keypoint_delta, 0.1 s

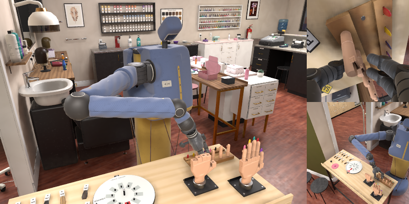R 261 709 1008, 46 86 21, 0 -24 97, 32, tips 0 -27 177, 15 27 179, -15 29 178. Base. Camera 767, -1 36 93, 100 2 0

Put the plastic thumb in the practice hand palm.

R500500500500497510500502490t500509500i500491500m500500500 B500500500
